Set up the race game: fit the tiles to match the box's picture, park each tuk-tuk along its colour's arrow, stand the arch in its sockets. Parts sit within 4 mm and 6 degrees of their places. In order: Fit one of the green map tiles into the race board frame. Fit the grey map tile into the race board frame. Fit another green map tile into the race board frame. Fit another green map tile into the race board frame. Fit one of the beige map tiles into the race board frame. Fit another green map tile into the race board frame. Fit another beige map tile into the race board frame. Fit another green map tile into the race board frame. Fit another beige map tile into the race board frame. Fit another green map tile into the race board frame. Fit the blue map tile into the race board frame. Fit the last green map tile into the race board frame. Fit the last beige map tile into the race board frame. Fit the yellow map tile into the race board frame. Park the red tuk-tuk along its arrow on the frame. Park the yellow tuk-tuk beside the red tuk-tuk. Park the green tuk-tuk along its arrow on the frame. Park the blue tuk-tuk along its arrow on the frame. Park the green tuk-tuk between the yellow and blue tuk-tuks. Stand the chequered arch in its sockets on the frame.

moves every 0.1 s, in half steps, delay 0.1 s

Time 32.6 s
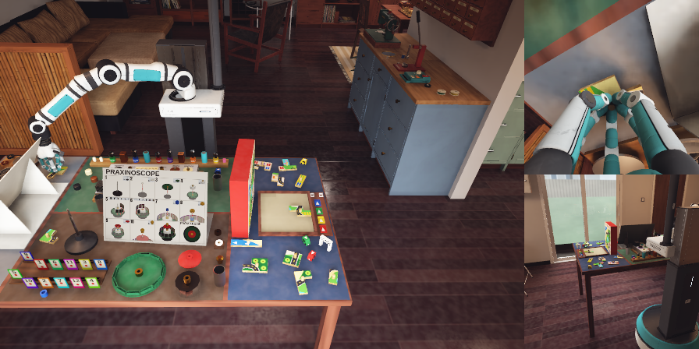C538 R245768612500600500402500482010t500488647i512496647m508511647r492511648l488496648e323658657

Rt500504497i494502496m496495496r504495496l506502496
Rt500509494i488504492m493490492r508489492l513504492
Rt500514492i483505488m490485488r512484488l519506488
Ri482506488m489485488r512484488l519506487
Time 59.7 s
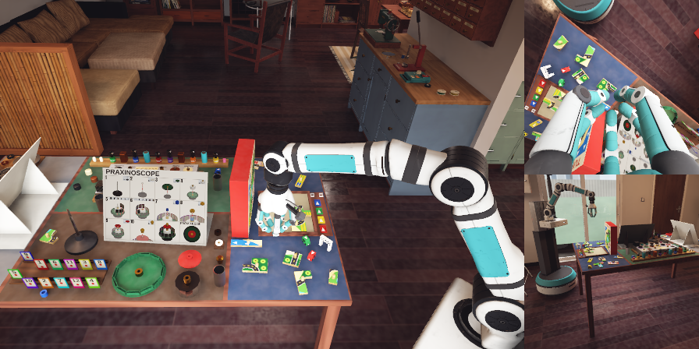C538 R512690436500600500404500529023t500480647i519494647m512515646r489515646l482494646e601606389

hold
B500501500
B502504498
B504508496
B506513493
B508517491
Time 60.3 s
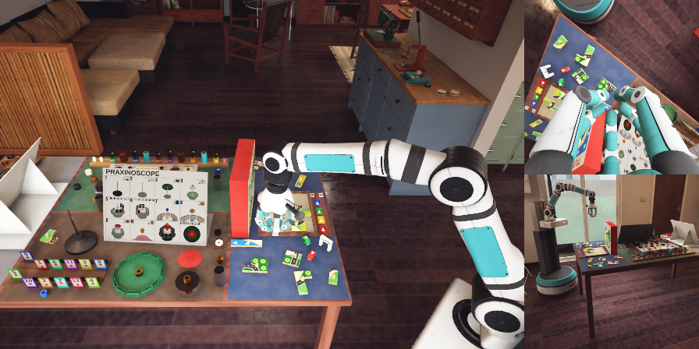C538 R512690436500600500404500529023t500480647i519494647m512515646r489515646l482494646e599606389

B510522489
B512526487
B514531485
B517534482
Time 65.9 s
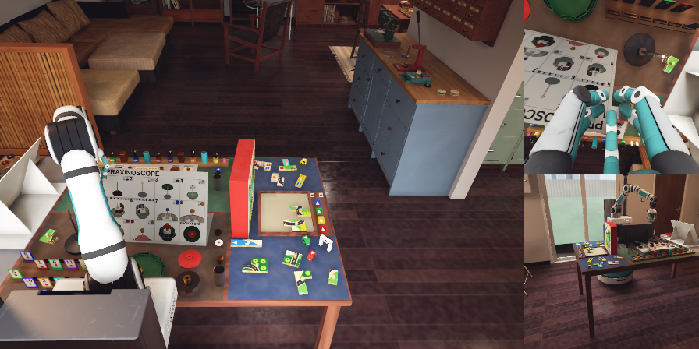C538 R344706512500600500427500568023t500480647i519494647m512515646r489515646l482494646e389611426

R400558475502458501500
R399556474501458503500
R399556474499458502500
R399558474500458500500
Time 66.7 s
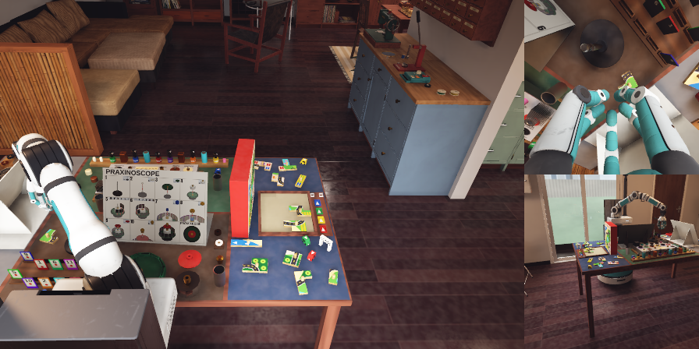C538 R300732503501600500401501515023t500480647i519494647m512515646r489515646l482494646e365633432

R438566483501488503500
R468572490
R491580495
R504570500
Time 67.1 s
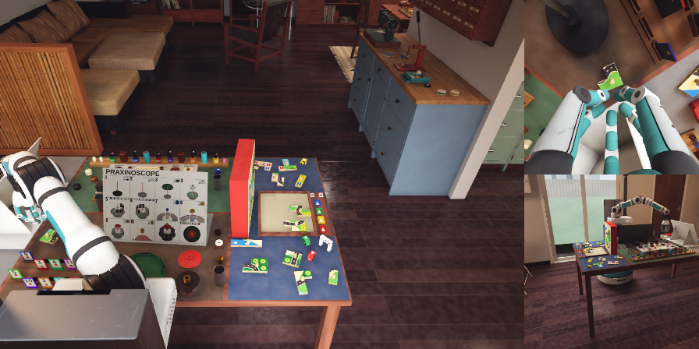C538 R286747500500600500400500504023t500480647i519494647m512515646r489515646l482494646e355647433

R504552500
R503530499
R503516497
R501504498
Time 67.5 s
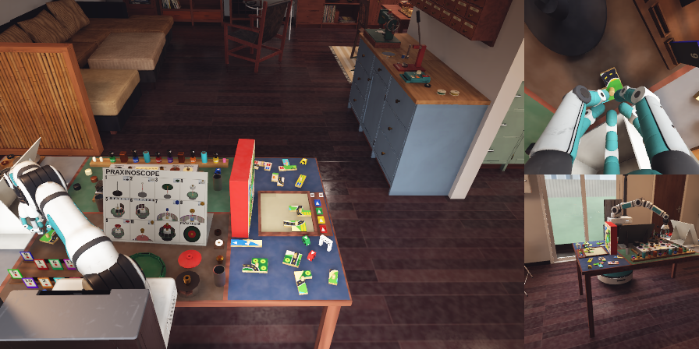C538 R286759500500600500400500504023t500480647i519494647m512515646r489515646l482494646e354654435

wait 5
R503496499
hold
hold
R503508497
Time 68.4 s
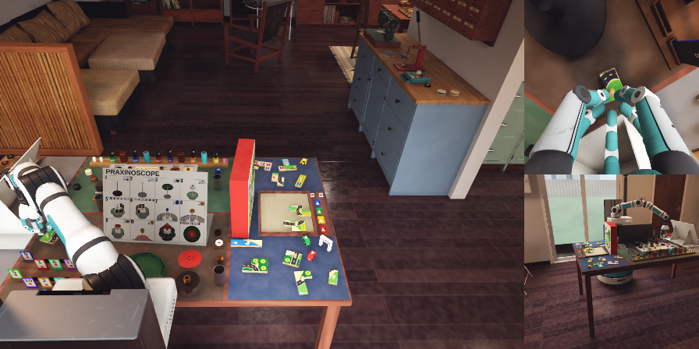C538 R286760500500600500400500504023t500480647i519494647m512515646r489515646l482494646e354654435

R503520497500498500500
R504530495
R503532497t500503499i498501499m499499500r501499500l501501500
R503528497t500506499i495502499m497497500r503496500l504502500
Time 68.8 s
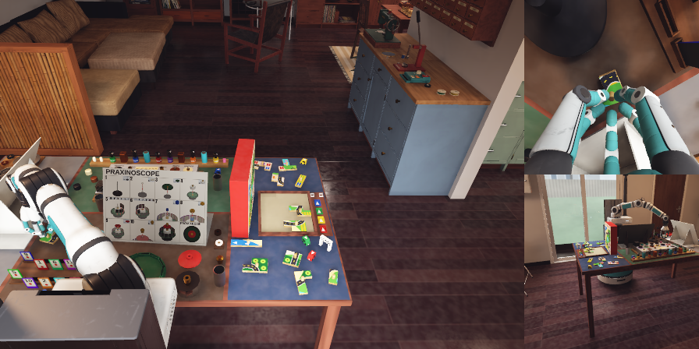C538 R286764500500600500400500503023t500480647i519494647m512515646r489515646l482494646e353656436

R503516499t500505500i495501500
R503508499t500504500i496501500m497497500r503496500l505501500
Rt500504500i496501500m497496500r503496500l505501500
Rt500505500i495502500r503496500l505501500
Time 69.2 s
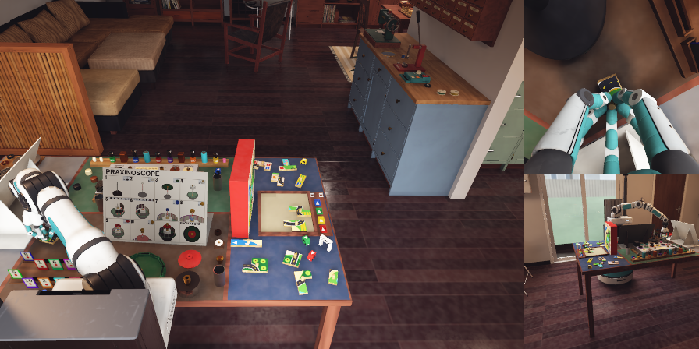C538 R287768500500600500400500503014t500486647i514495647m509513646r491512647l485495647e353659436

Rt500503500m497496500r503496500l505502500
Rt500499500i500500499m500499500r500500499l506502500
Rt500504498i495502497m497496497r503495497l505502497
R501496496t500510495i488504493m493490493r507490493l511504493
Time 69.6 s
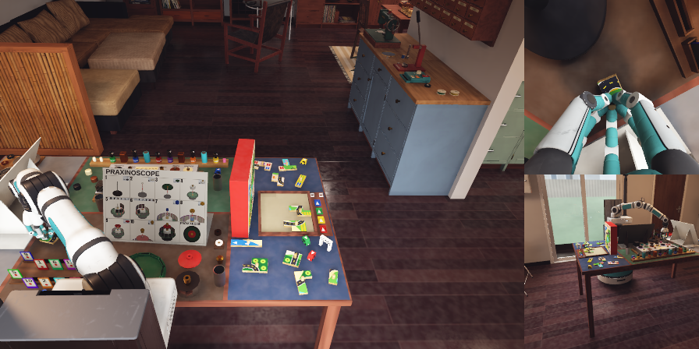C538 R287768500500600500400500503010t500487648i513496648m508511648r493510648l489496648e353659436

R501482496t500514492i481506488m489485488r511485488l517505487
R503460499t500514491i480506487m488484487r512484487l518505487
R503424499t500513492r512484488
R503396499i481506488r511485489
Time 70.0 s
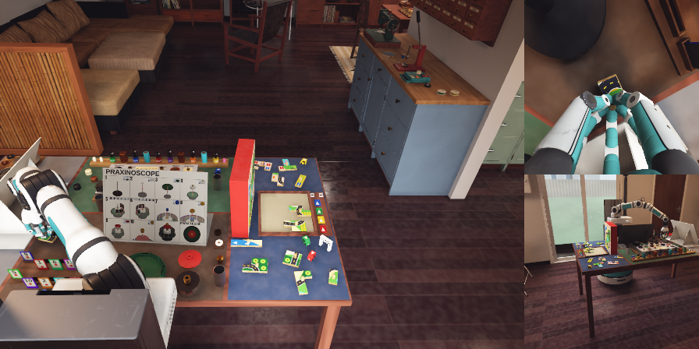C538 R286765500500600500400500503007t500490646i511497647m507510646r494509646l490497646e353657436

R501384496
R507394494
R521414480
R542436463501498498500
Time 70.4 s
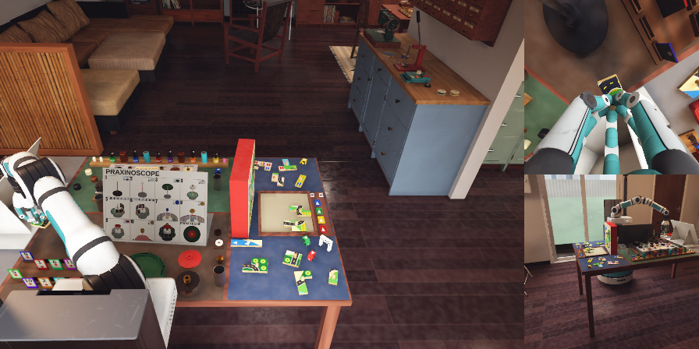C538 R287743499500600500400500503007t500490646i511497647m507510646r493509646l490497646e356644433

R561452442
R575458428498496499500
R583462423498496499500
R582464426500494500500
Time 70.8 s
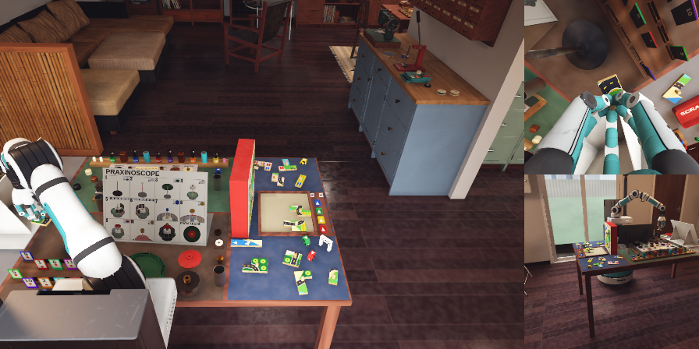C538 R298732488500600500400500502007t500490646i511497647m507510646r493509646l490497646e365625424

R567470438m489484488r512485488l517506488
R547478456498496499500
R529488475
R516492487
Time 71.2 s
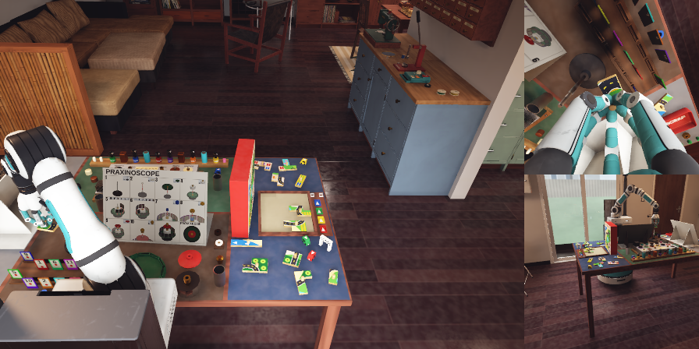C538 R312726475499600501400499498007t500490646i511497647m507510646r494509646l490497646e375611414

R507496492
hold
hold
hold
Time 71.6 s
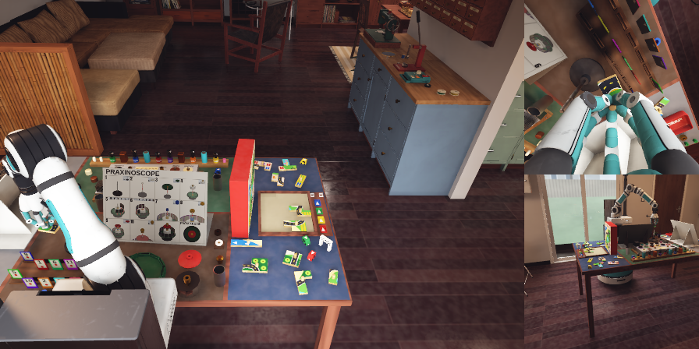C538 R313725473500600500400500498007t500490646i511497647m507510646r494509646l490497646e377609413

Ri482506488r512486489 B500496500
B500485500
B500470499
B500456499
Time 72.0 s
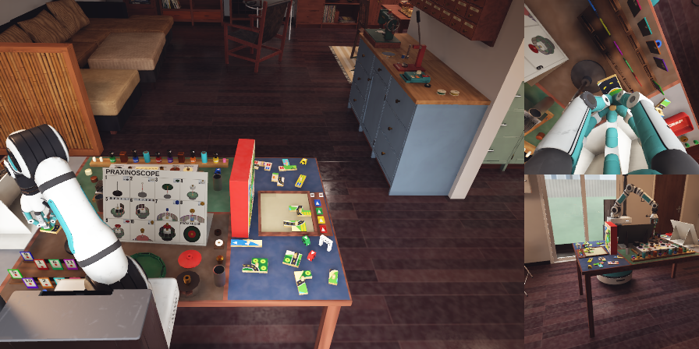C538 R316726474500600500400500498007t500490646i511497646m507510646r494509646l490497646e379609413

B500446499
B500441499
B500442499
B500448499
